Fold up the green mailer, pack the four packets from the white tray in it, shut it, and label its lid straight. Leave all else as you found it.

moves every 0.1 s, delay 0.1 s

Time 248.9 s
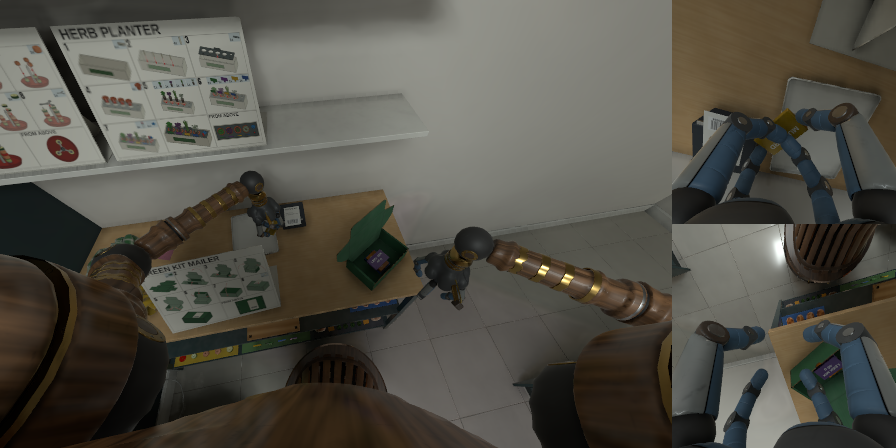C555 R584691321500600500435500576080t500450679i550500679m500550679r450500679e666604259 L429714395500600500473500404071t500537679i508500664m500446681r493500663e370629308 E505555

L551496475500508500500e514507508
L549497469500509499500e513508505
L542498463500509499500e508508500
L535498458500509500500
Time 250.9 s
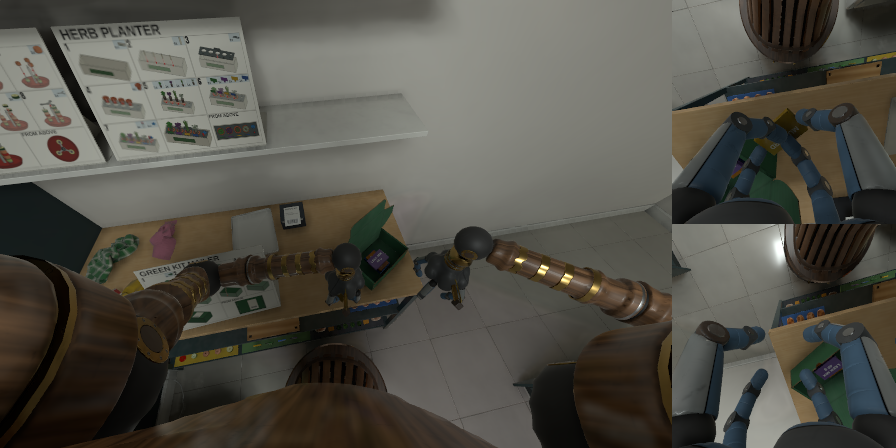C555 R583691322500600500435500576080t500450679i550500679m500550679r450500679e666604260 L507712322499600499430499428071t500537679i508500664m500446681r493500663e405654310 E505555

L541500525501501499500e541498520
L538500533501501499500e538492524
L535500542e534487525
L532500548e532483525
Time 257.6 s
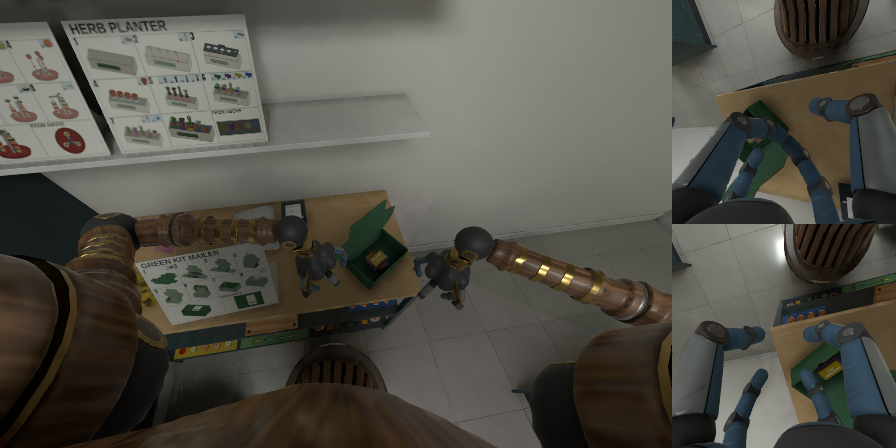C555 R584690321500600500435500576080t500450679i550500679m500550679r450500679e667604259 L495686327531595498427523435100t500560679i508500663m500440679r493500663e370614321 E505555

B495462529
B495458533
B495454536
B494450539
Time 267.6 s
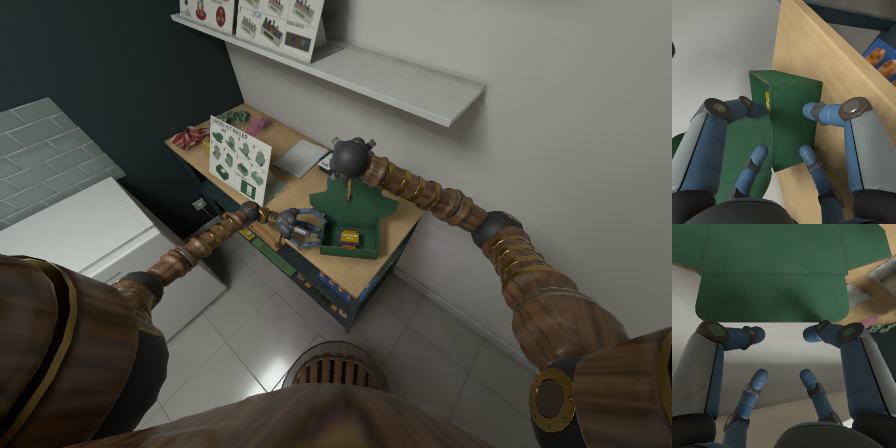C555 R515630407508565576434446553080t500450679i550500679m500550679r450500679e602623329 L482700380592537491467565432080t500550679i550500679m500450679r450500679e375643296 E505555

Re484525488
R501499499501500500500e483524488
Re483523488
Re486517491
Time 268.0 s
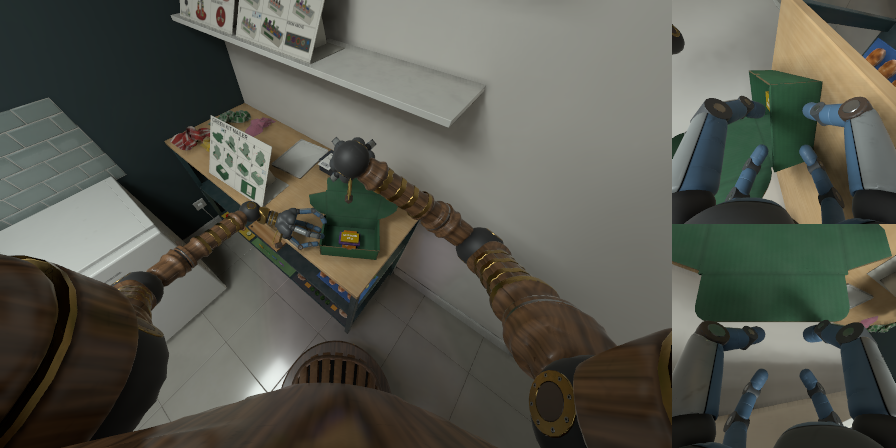C555 R515630408508565576434446553080t500450679i550500679m500550679r450500679e595634323 L482700380592537491467565432080t500550679i550500679m500450679r450500679e375643296 E505555

hold
hold
hold
R501502498 L502504499
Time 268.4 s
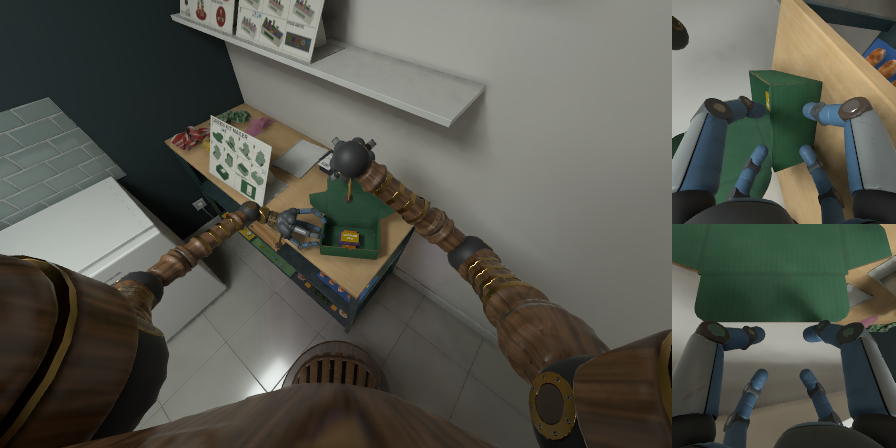C555 R515630408508564576434446553080t500450679i550500679m500550679r450500679e592639321 L483700380592537491467565432080t500550679i550500679m500450679r450500679e375643296 E505555

R501505498 L502509499501500500500
R502506498 L502507498
R502505497
R501505491
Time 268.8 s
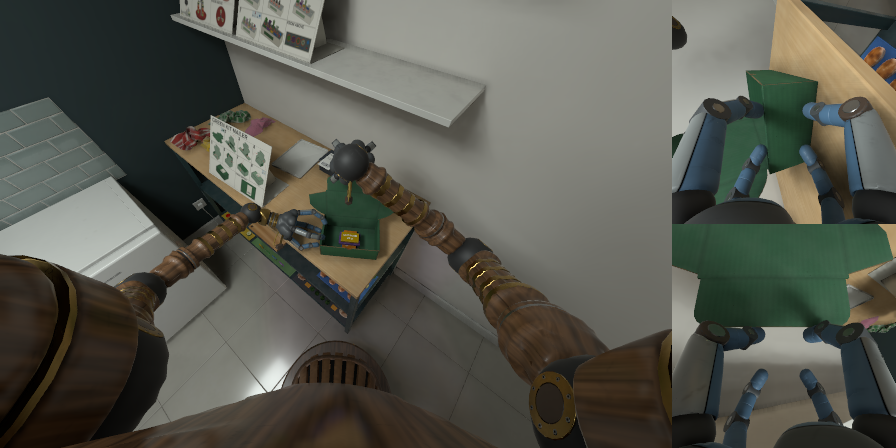C555 R515632407508564576434446552080t500450679i549501679m500550679r450500679e592640320 L483703380592537491467566433081t500550679i551499679m501449679r450500679e377645296 E505555

R500507484i502497500 L501501499
R499509482 Li498502500m498502499
R499510482t500496501i504494501
R498512484t500494501 Li498503500m498503499
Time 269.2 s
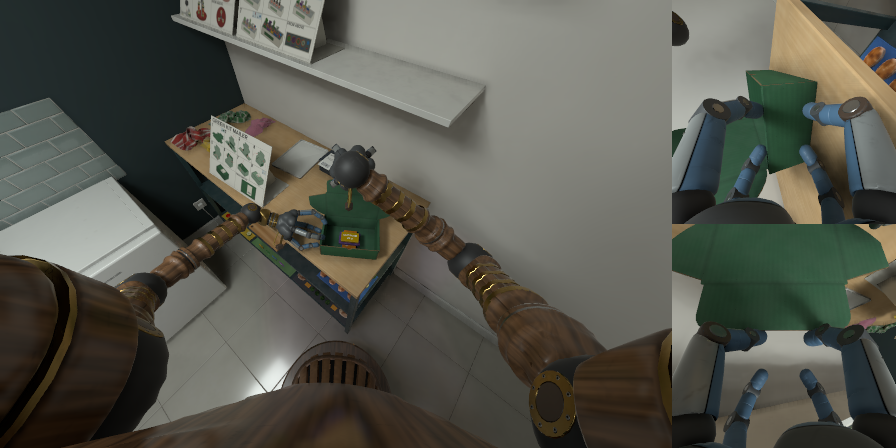C555 R515633402507564576434445552076t500454678i546505677m500550679r450500679e592642318 L483703381592537491467566433081t500550679i551499679m501449679r450500679e377645296 E505555

R498514486t500493502i506493502
R499515489t500491502i507492503 Li498503500m498503499
R499516491t500489503i509491503
R499518491t500488503i510490503 Li498504499m498504499
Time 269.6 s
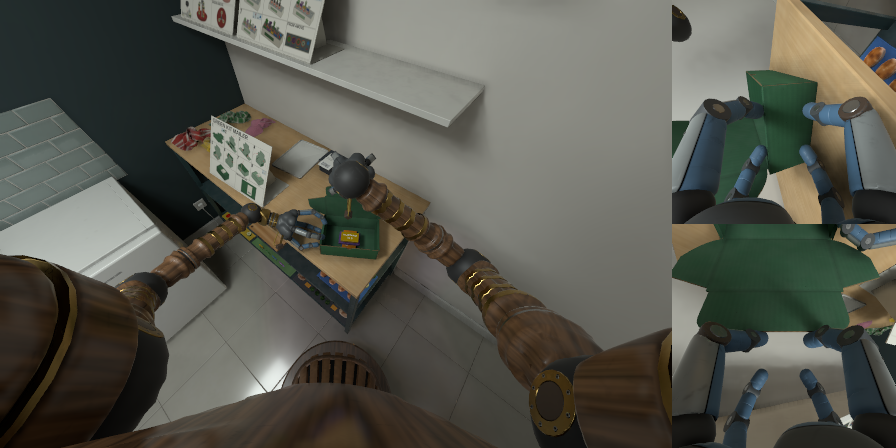C555 R514634397507565576434446552074t500456677i545506677m500550679r450500679e592645316 L483703381592537491467566433081t500550679i550499679m500449679r450500679e377645297 E505555

R500515490t500490503i510490503
R501511487i509493502 Li497504499
R500512485t500500499i503498501m500499500r501500500
R500514486t500507498i493502499m500494499r506500499e503508489 Li496504500
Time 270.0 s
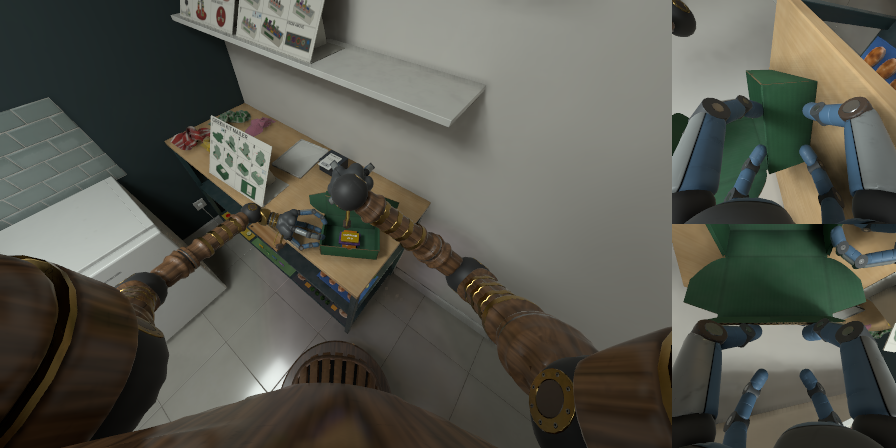C555 R513640391507565576435446553086t500444680i552497680m500550679r450500679e592650310 L483703380593537491467566433081t500550679i551499679m501450679r450500679e377645296 E505555

R500516488t500511497i487504496m500489497r511500497e504507488 Li496504500m496504500
R501519490t500513497i484502495m500486496r514500496e503509487 Li496504500
R502521492t500499501i505499501m500505501r495500501e504509485
R504523494t500494502i511498503 Li496504499m497504499
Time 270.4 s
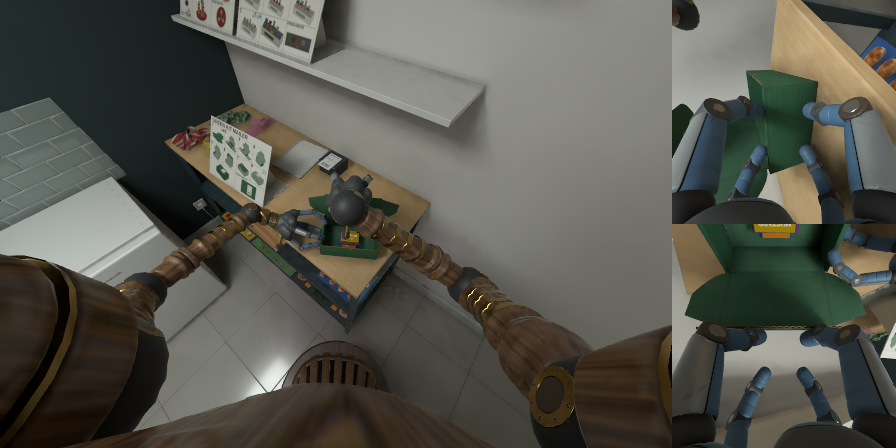C555 R513646386507564576435445552069t500453678i543501677m500542677r458500677e593654304 L483703381593537491467566433080t500550679i550500679m500450679r450500679e377645296 E505555

R507524497t500490503i515499504
R510525502t500491503i508500502 Lm497504499
R511523502t500492502i505499501 Li496504499
R509514486498500500500
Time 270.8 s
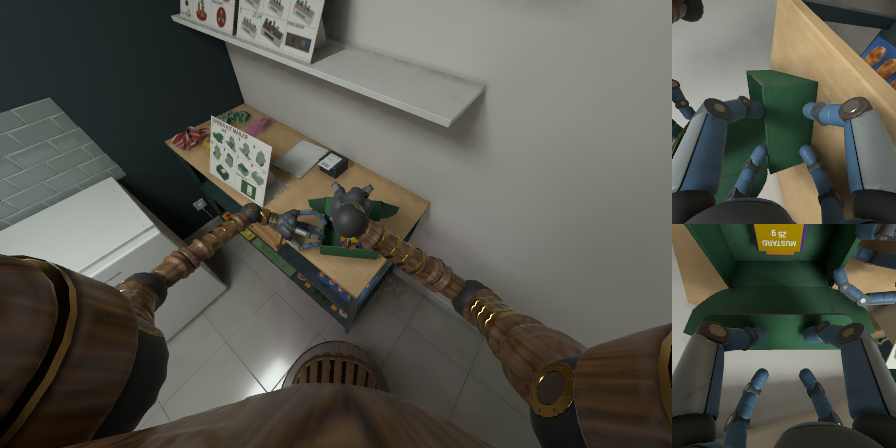C555 R515656385508564576434446552078t500451679i550501679m500549679r451500679e596658297 L483702381593537491467566433080t500550679i550500679m500450679r450500679e377645296 E505555

R508504468497499501500t500496501
R513499464497497503500t500499500e520503481
R519499469497496504500t500503499i498500499e539490487 Li495504499
R526501479497495506500t500504499e551480488 L499498499
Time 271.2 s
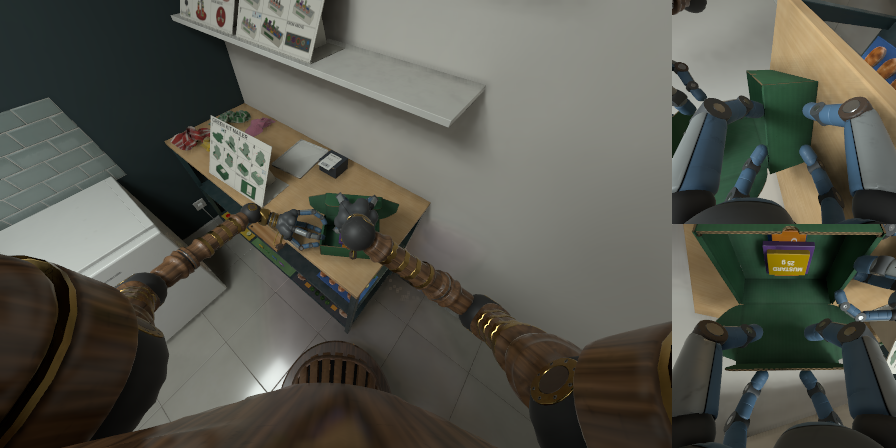C555 R518660376506566575434446553084t500446680i553500679m500549679r451500679e602661287 L483702380593537491467566433080t500550679i550500679m500450679r450500679e377645296 E505555

R529503487496493507500r500499500e551481479 L496494501500500502500m497504499
R530504490496493507500i498500500e545486469 L494491502500500503500
R530503490496493508500r500498500 L491488501501500503500m499501499
R531503490496492508500 L487487501501501504500i502498500m502498500
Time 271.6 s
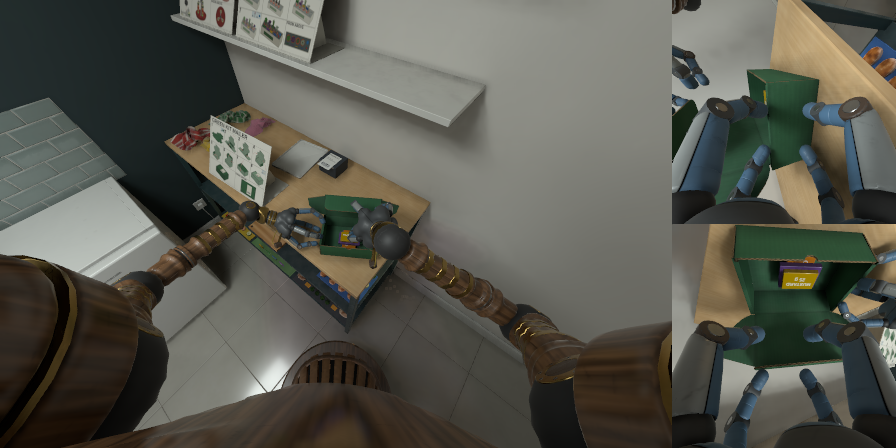C555 R529661368492569572435442549080t500450679i551500679m500549679r450501679e622653278 L481700381592539491466565432077t500550679i547504678m497453678r450500679e374643296 E505555

R532503491496491509500 L483487502501501505500i503497501m503497501
R536505495496490510500 L476486503501500506500i503497501e483481504
R541506499496488511500 L465484503501500508500e477474503
R542507505495487512500r500501500 L462482506502500509500i501499500m500499500e478472504
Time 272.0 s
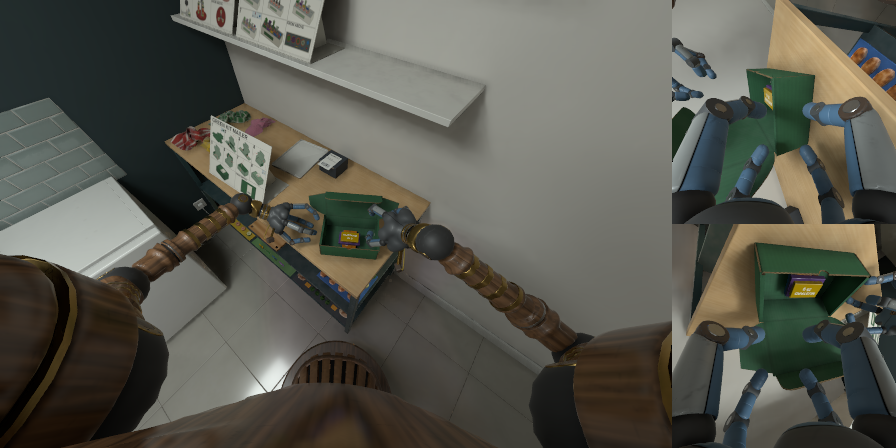C555 R543663365474571566437436544080t500450679i549500679m500549679r450499679e641644259 L473695382589546491461563433079t500550679i548501679m500451679r450500679e368636297 E505555

R540508513495488512500 L467482510504500509500e483474505
R536508519496489512500 L477484514506501507500e490480508
R533509524496490511500e523462510 L487486518508502505500e496486510
R531508529496490510500e507486514 L494487520510502503500e500490511
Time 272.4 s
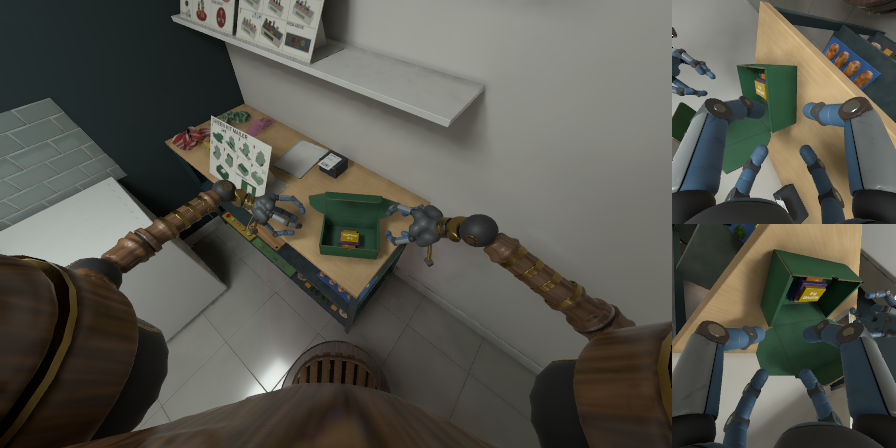C555 R558667370451568554441428538080t500450679i549500679m500549679r450500679e658625250 L458688387582557494453562437080t500550679i549500679m500450679r450500679e359625298 E505555

R531509533496490510500e489515516 L500485525512502502500
R531510535496489510500e479529522 L505484531515502501500
R527510538497490510500 L508484533517502501500
R520508541497492508500 L510483534518502501500
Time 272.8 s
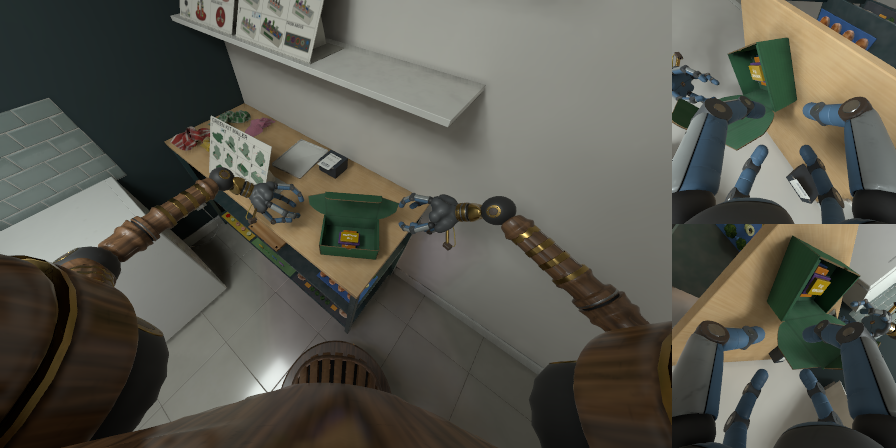C555 R571671383434563541447422534080t500450679i549500679m500549679r450500679e655627257 L458682399580560502448570451080t500550679i549500679m500450679r450500679e360622303 E505555

R511505545498496505500 L510482536518502501500e511500516
R501501547499499502500 L509483535518502500500e512500517
R497499534 L505488524513502500500
R498498513 L502494508
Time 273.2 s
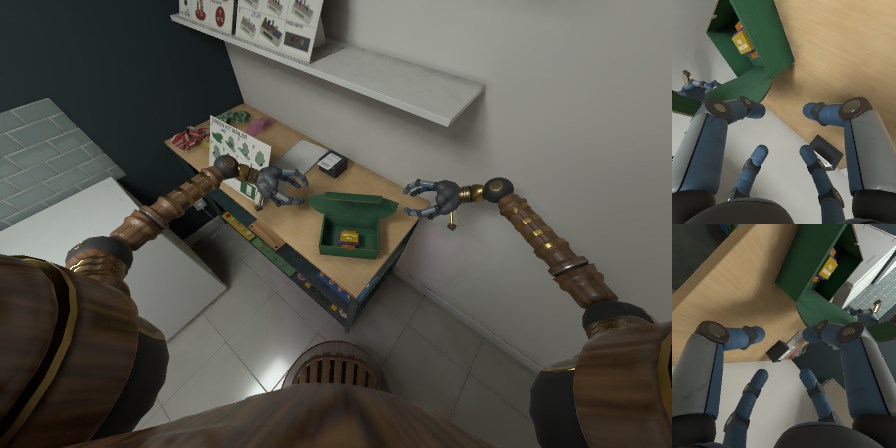C555 R576674402425558532452419533080t500450679i549500679m500549679r450500679e648628277 L462675415579559514445579474080t500550679i549500679m500450679r450500679e364621309 E505555

L500497499
hold
L500499498
hold
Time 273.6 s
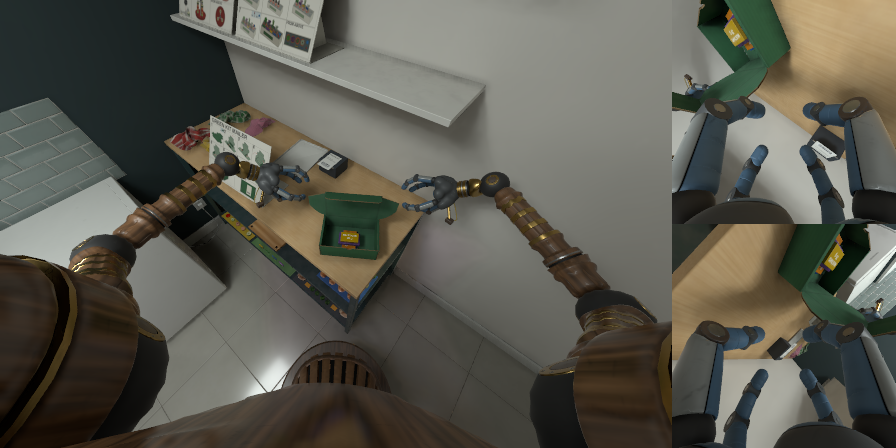C555 R576673406425558533451419533080t500450679i549500679m500549679r450500679e648627280 L462673418579559517445581478080t500550679i549500679m500450679r450500679e365621310 E505555

R499501501
L500501500
R499499499
L499499499
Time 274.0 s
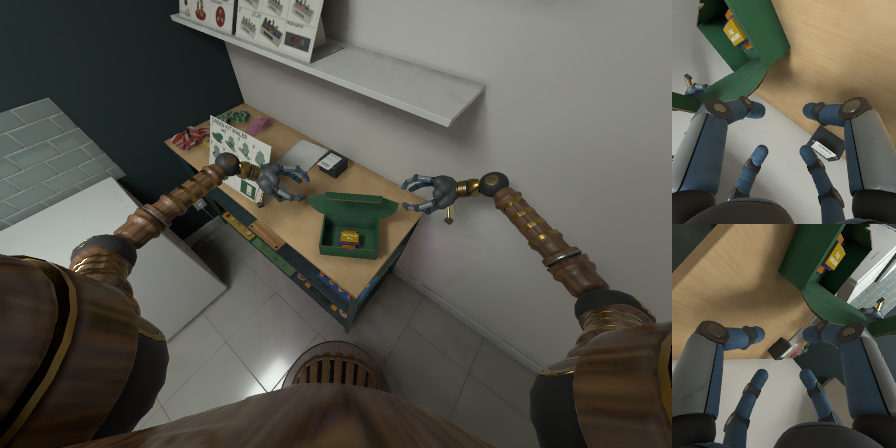C555 R575674406426558533451419533080t500450679i549500679m500549679r450500679e647627280 L462674418579559517445581478080t500550679i549500679m500450679r450500679e365622310 E505555

hold
hold
R496500500499500500500 L504499498
R491500500 L508499498
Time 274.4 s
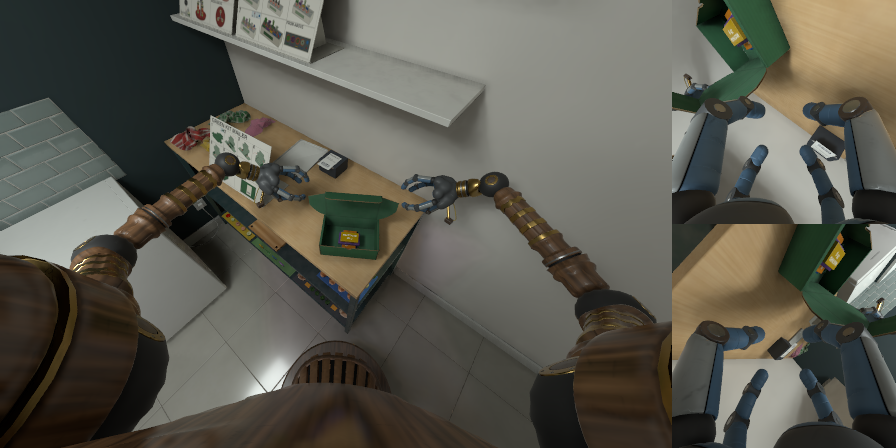C555 R575674406426558533451419533080t500450679i549500679m500549679r450500679e647627280 L462674418579559517445581478080t500550679i549500679m500450679r450500679e365622310 E505555

R490499500 L510499498
R491498500e499497506 L509499497
R492498498502500500500 L507499496502500500500
R493498495503500499500 L506498494503500500500
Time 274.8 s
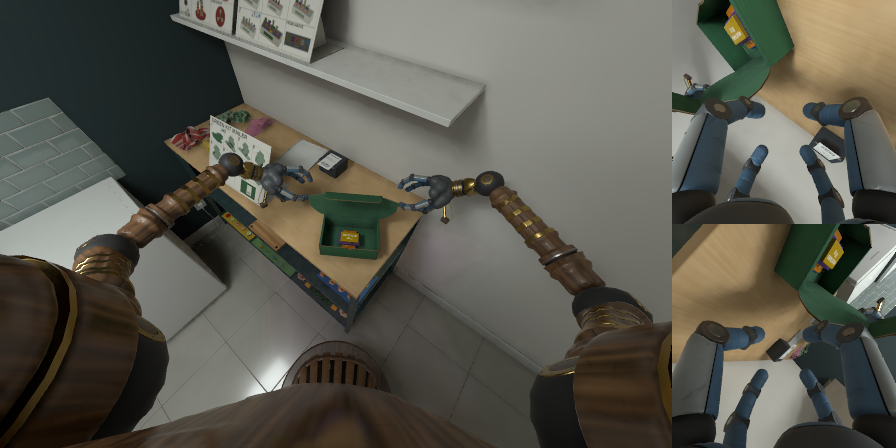C555 R572674407426559532451419534080t500450679i549500679m500549679r450500679e647627282 L465674417579559517445581477080t500550679i549500679m500450679r450500679e366622311 E505555

R494498493503499499500 L505497493503500499500
R495497494503499500500 L503498493503500499500
R495498494503500500500 L504499492503501500500i501499500e499501498
R495499493502500500500i502502501 L504499491502501500500i503498501
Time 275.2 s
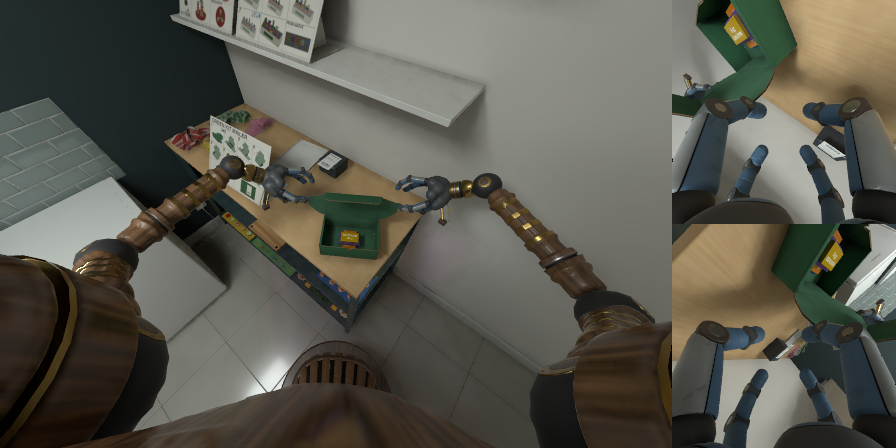C555 R569673405426558534450419530080t500450679i548498678m500549679r450500679e647628279 L468673415580557519446582481080t500550679i548501678m500450679r450500679e365624308 E505555

R494500491i504503501 L504500490
R493501491i505504501 L504501490i506497502
R493501490i507504502 L505501489i507496502
R492501490499501500500 L506501488499499500500i508496502
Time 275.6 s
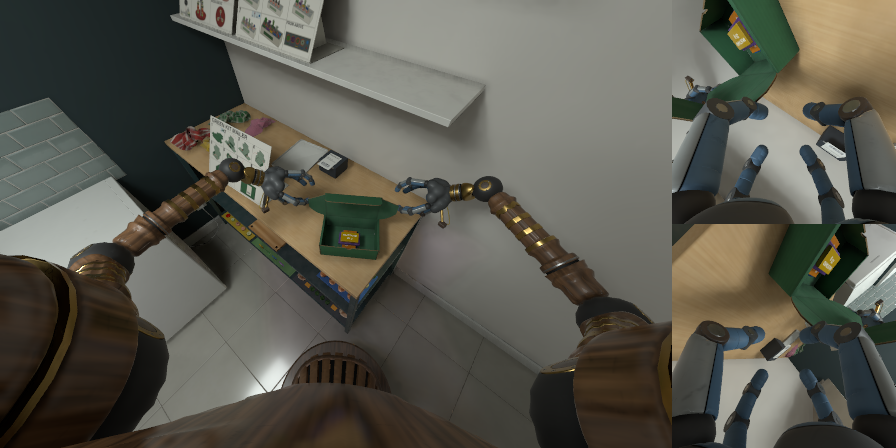C555 R568673402426557535450418528080t500450679i545498677m500549679r450500679e648629276 L468673412580557519445582483080t500550679i546502678m500450679r450500679e364624306 E505555

R491501489497503500500i509505503 L506501487498496500500i508495502
R491502487497505501500i509506503e503500491 L506502486497494500500i508495502e494498493
R491501485498508501500i508505502 L506501484498492500500i507495502
R491500484499510500500i506504501 L505500483499490500500
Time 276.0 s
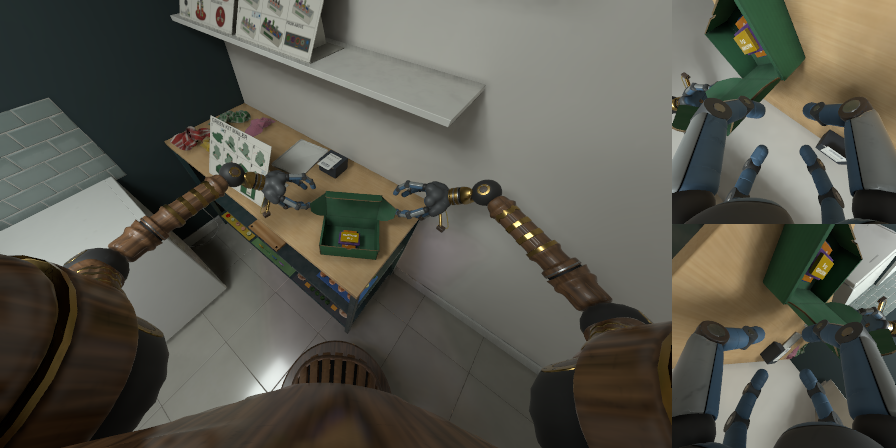C555 R566674397426558535451419532080t500450679i550500679m500549679r450500679e649630273 L470673407579558520446582479080t500550679i550500679m500450679r450500679e361624302 E505555

R490500483499511500500i504503500 L505500482499489500500i503497501
R490500484500513500500i502503500 L505499482499488500500i502498500
R490499485500513500500i501502500 L507499483500488500500i501499500
R489499488499510501500i500501500 L508499486500489500500i500499500e495500491
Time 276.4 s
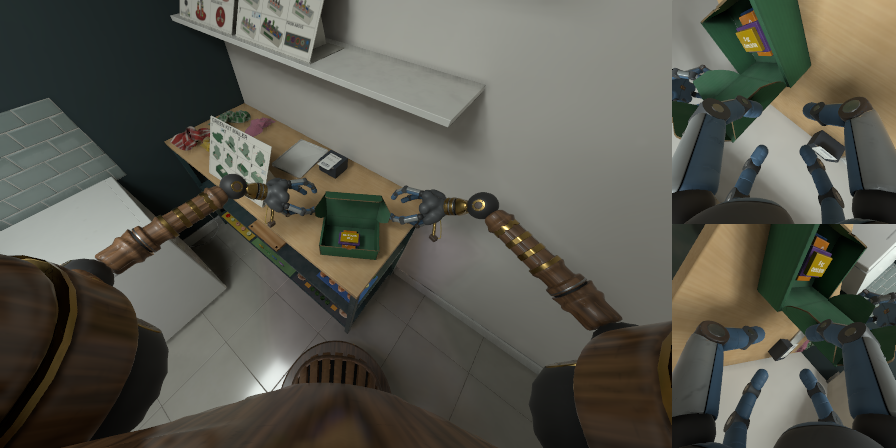C555 R563674392432559544456419539080t500450679i553502680m500549679r450500679e650632263 L471674401576558530449581471080t500550679i553498680m500450679r450500679e357624294 E505555

R488499495498503503500e499501503 L511499493497497498500e500497505
R488500503496494504500i500500499e499495519 L512500500495506496500i500500499
R489500509495488505500e497493531 L513500506494512496500
R487499511496485507500i501500500e492497534 L515499508495515495500i501500500
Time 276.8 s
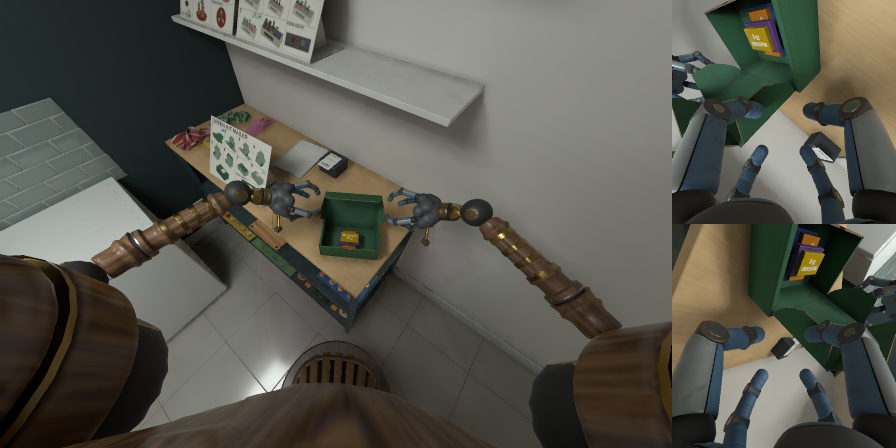C555 R558674390435558549462419545080t500450679i551502679m500549679r450500679e650632263 L475673398574558535454581464080t500550679i551499679m500450679r450500679e356623296 E505555

R488495511501485507500i501500501 L515495508500516494500i501500501
R489492509507485506500 L513492506505515493500
R490491505511486504500i501501501 L510492503509514493500
R492492502512488502500 L509493500512512494500
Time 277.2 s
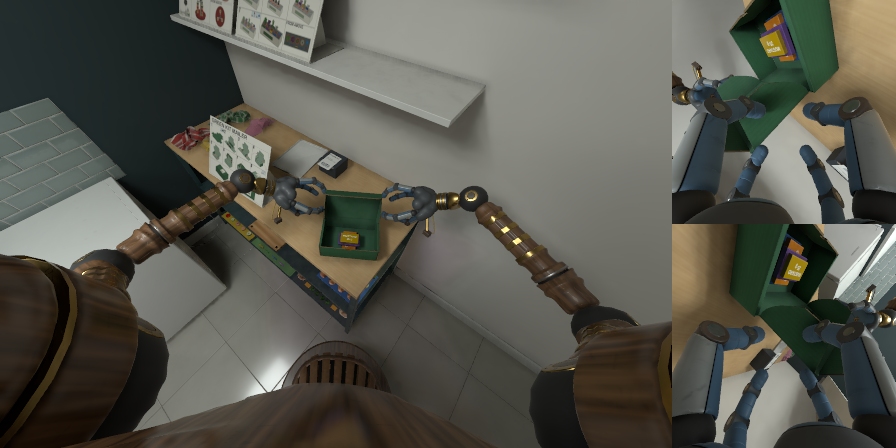C555 R553673393421552532460416537080t500450679i550499679m500549679r450500679e645634273 L482673400584552515453584472080t500550679i550501679m500450679r450500679e365627303 E505555

R494494498514490500500 L507494496514511497500e511511503
R494495495516490499500 L505495494515510498500e507508500
R495496493516491499500i500503500 L503495492516509498500m502498501e506510496
R495497491516492500500 L503497490516508498500m503498501e507513492
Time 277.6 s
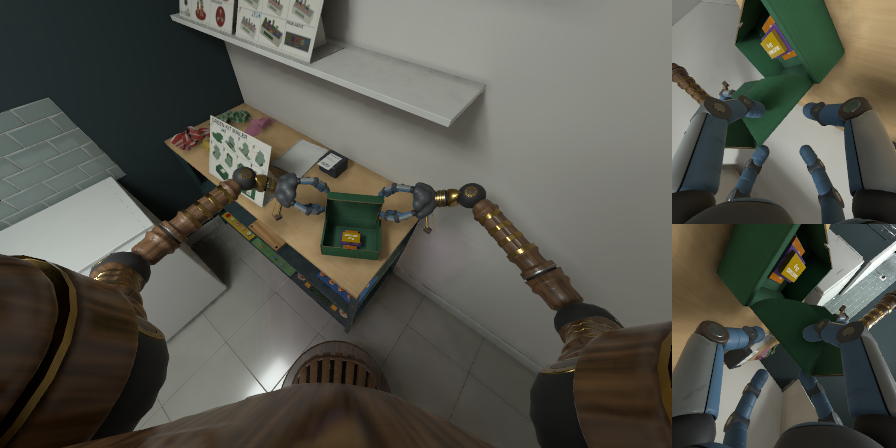C555 R549669393414544525456410508080t500450679i551499679m499549679r450500679e641638275 L485669400590544507456590500079t500550679i551501679m498452678r450500679e370633304 E505555

R495500487516493501500m501501500 L502501487516507496500i500498500e508519486
R495504484517493502500i498502500 L501504483516507494500e510523481
R496507483517493502500 L501507482517507494500e512524480
R496508484517493502500i497501500m502501501 L502509483517508495500i499499500m503499500e514522483
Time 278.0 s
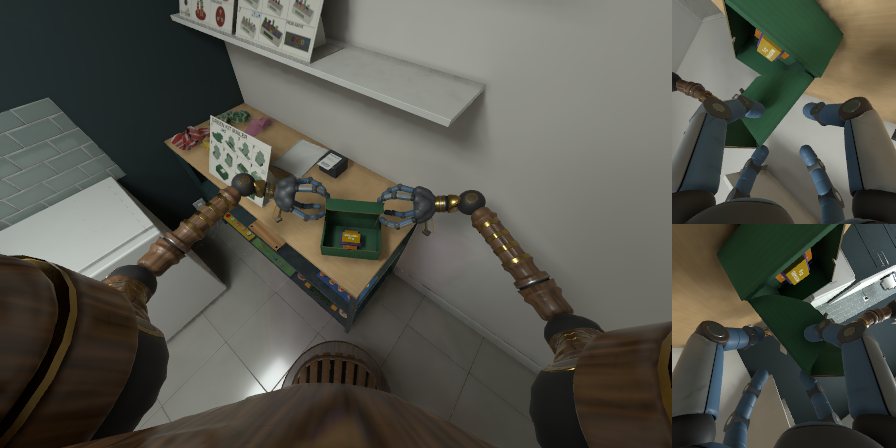C555 R547669389410537525458411481080t500450679i552501679m499549679r450500679e637645270 L486669395593537507463589527080t500550679i551500679m499450679r450500679e372640297 E505555

R496510485516492502500i497501499 L502511484516508495500e515519487
R496511486516491501500 L501512485515508495500i498499500e514516490
R496512488516491501500m503500500 L501513487515509496500
R496513489516490500500 L501513488516510497500
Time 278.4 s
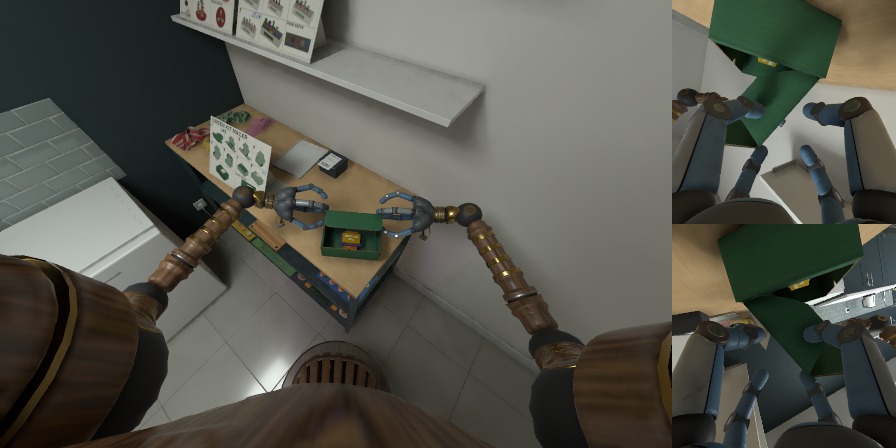C555 R546673383407529523464417457081t500450679i550501679m499550679r450500679e630652264 L486673389596529504473582550081t500550679i551499679m500449679r450500679e378649290 E505555

R497513490515490500500i498500500e492504506 L501513489516510497500i499500500
R498512491514491499500e495502507 L501512491514509498500m502502499
R499507495509494499500e497501506 L501507494508506499500i500501500
R499502498i499498500m502498499e499500504 L500502498503502500500i500502500
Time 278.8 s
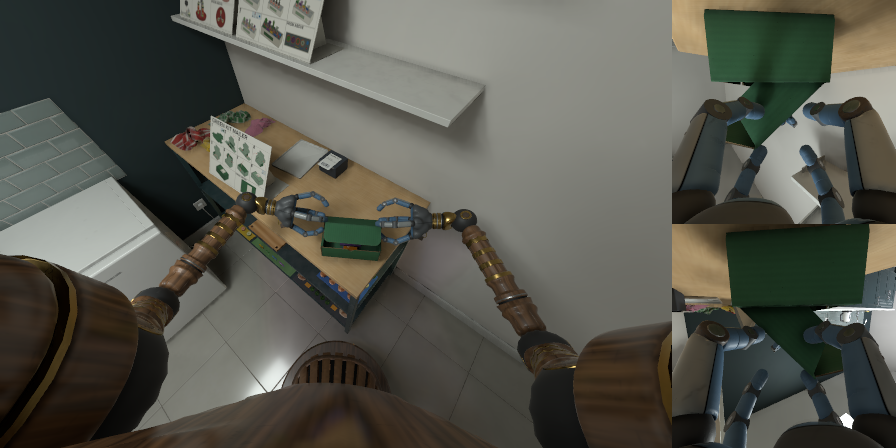C555 R545679378404524514473432432082t500450679i549502679m500551679r450500679e626655265 L487679384597524495487567573081t500550679i549498679m501449679r450500679e383653290 E505555

Lm501502500
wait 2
Rm501498500
Rt500501500i499499500 L499499498
Ri499498500 Lm500501500
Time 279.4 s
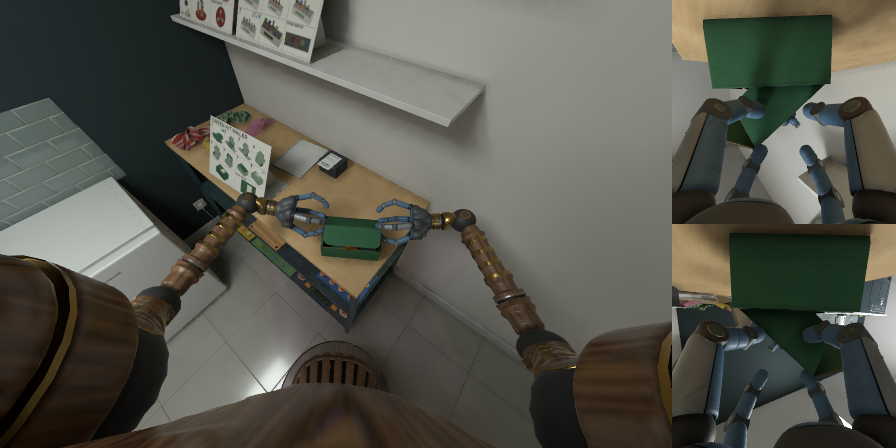C555 R544679378404524513474434430081t500450679i549501679m500550679r450500679e626655265 L487679384597524494489566575080t500550679i549500679m501450679r450500679e383653290 E505555

hold
hold
R510492498 L501498499500499505500
R519484496500501500500 L503497499500499509500
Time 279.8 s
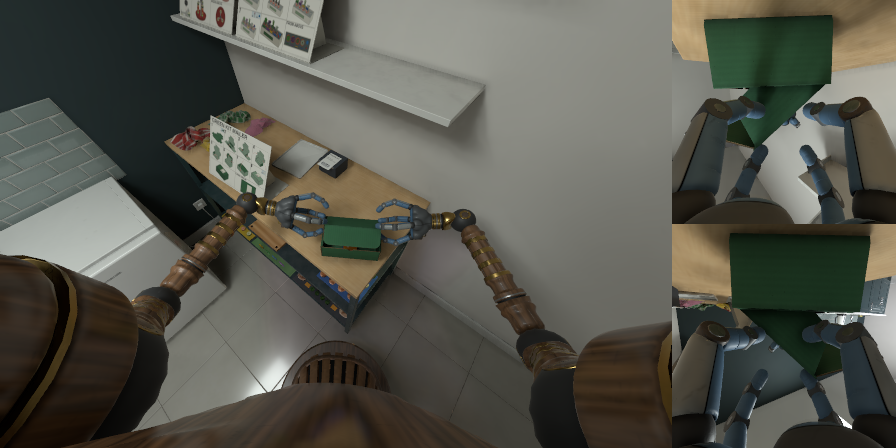C555 R545679378404524512474434430079t500450679i549499679m501549679r450500679e626655265 L487679383597525494488566574080t500550679i549500679m500451679r450500679e383653290 E505555

R519482495497503499500i499501500m500500499 L503498499
R513486495494504498500i500501500m499501500e514491493 L502499498500500502500
R506488494490506497500i501501500
R501489493487509495500i501501500 L500500499
